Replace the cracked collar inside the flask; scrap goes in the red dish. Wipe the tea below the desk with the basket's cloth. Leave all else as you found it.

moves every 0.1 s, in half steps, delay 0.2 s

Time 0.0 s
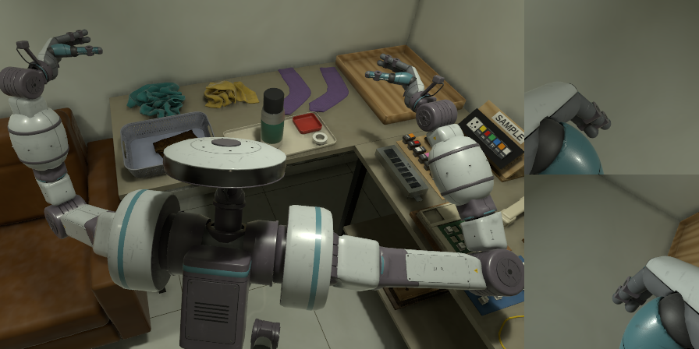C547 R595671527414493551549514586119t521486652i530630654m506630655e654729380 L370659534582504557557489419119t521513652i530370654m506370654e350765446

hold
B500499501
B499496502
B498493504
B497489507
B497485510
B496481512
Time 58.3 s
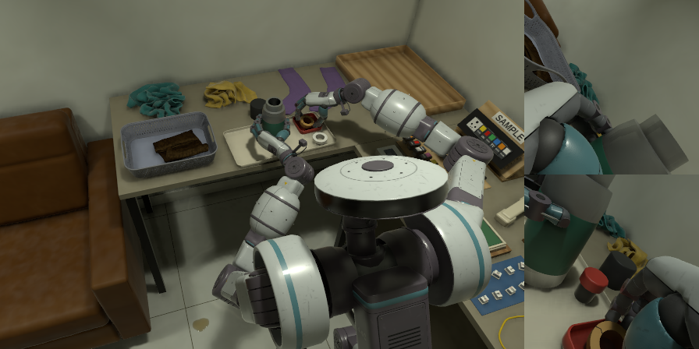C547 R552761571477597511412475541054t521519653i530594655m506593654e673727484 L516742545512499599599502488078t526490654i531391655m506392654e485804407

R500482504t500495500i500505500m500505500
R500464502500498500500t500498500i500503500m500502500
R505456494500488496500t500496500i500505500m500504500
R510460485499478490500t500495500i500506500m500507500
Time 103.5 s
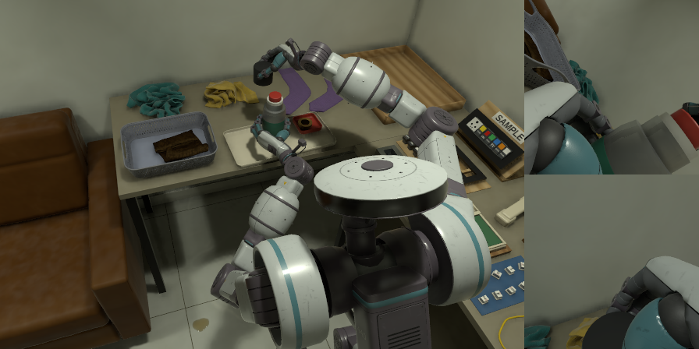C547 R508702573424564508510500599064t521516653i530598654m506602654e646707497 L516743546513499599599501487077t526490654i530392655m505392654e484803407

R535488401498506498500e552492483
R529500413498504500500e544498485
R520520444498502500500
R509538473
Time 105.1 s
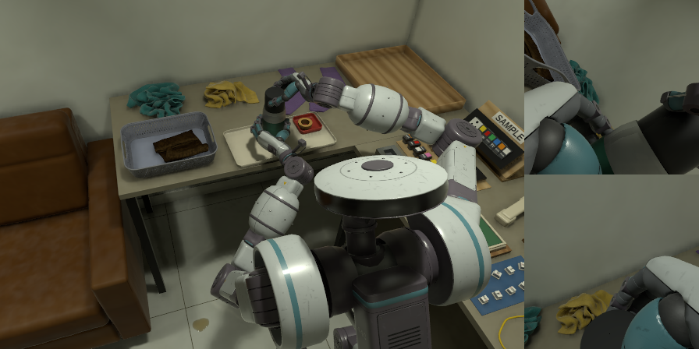C547 R517717549424564514517499599064t525516653i531599654m506602654e662715491 L516742545513499599599500487077t525489654i530392655m505392654e484803407

R494520501 Lt497453489m502517497
R494510499 L500504504
R496500500
R496492500
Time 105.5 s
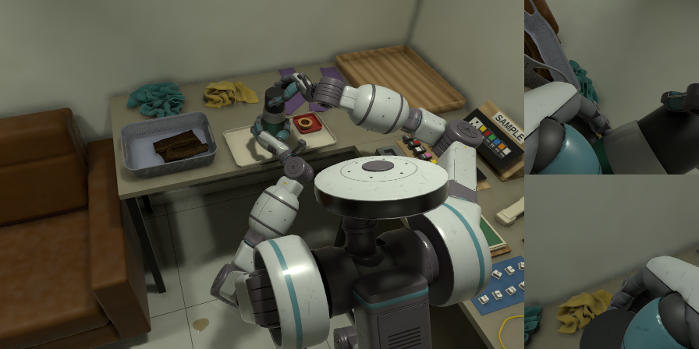C547 R517717549425564513517499599064t525516653i531599654m506602654e661715491 L516742545513499599599500487077t525490654i530392655m506392654e484803407

R496492500
hold
Rt504549486
hold
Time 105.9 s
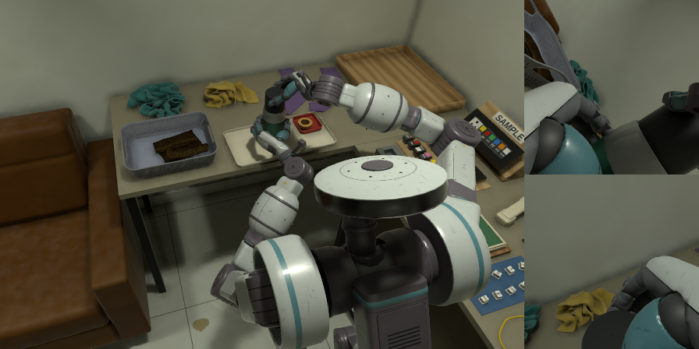C547 R517716549425565513517500599064t522516653i530599654m505602655e661715491 L516742545513499599599500487077t525490653i530393655m506392654e484803407

Lt498453490i499530496
hold
Rt504538491i499475495m501485497 Lt498464494i499522498m501513498
R498496500500500500500t501513499i500491499m500495499 Lt499488500i500508500m500504500
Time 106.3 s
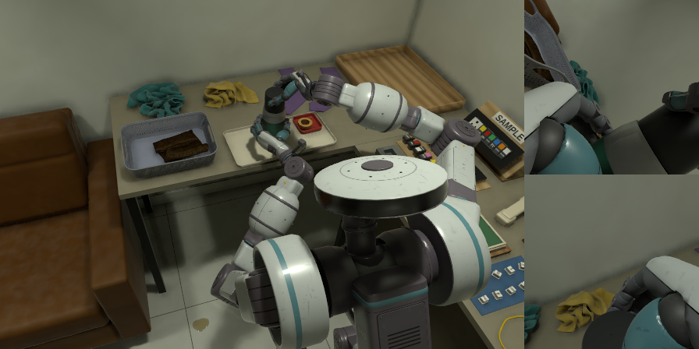C547 R517716549425565513517500598064t522516653i530599654m505602655e661715491 L516742545513499599599500487077t525490653i530393655m506392654e484803407

R498500502t500499500i500501500m500500501e498490502 L502502502t500501500i500499500m500499500
Rm500501500e502494500
R500500500500500500500 L502500502t499500500
Rt499500500i500499500m500501500 Lt499500500i499500500m500499500
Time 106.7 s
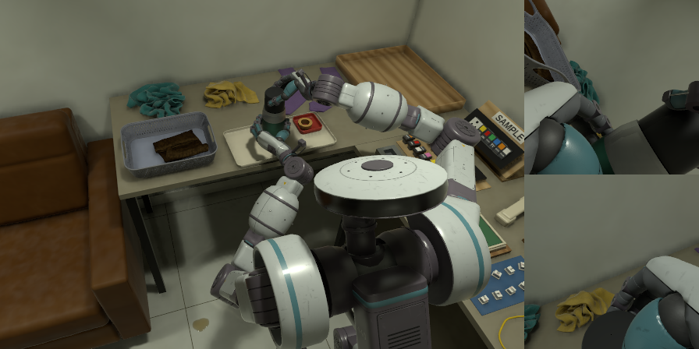C547 R517716550425565513517501598068t523514653i530601654m505604655e661714492 L516743545513499599599501487081t526492654i531391655m506391654e484803407

R500496500t500498500i500502500m500502500 Lt499502500i500498500m500497500
R506476499t500494500i500506500m501506500 Lt498505499i500493500m500493500
R515454496t499491500i500510500m501509500 L500498496t497510499i500488500m500491500
R525438495498500500500t499491500i500511500m501510500e512466497 L497498475t498509500i500488500m500490500
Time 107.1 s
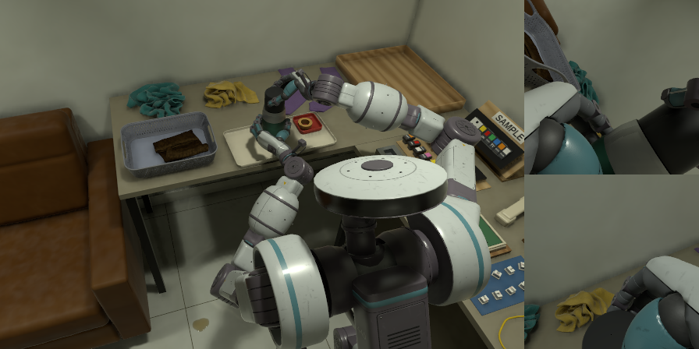C547 R517716550425565513517501598072t522513653i530603654m505606655e661713492 L516743546513499599599501487085t525494653i530388655m506388654e483803407

R531434491494498499500m500507500e521460494 L493500449t498507500i500492500m500492500
R548448481486496499500i500502500 L489500430498498500500i499498500m500496500
R568468467478494496500m500500499 L482498424494498499500i499501500m500499500e481518450
R585490457474494495500i500499500m500498500 L461496433488494501500i500502500m500502500e472508461
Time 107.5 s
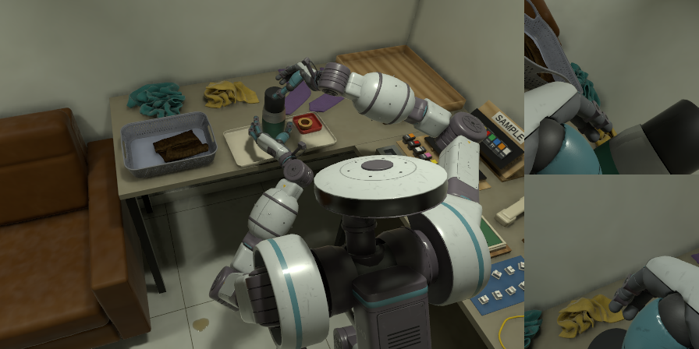C547 R522703548425565510517504599092t521503653i530614655m506617655e665706490 L515743539513499599599501487109t522504653i530374655m506376654e482806401

R594502452472494495500m500497500 L433494447480490500500i500502499e466498476
R594514450470492495500 L409492466474488499500i500502499m500503500e462490494
R592520449468492495500m500498500 L396490479472486499500i500502500e459482508
R590522449468492495500 L389488488470486499500i500502500e458474518
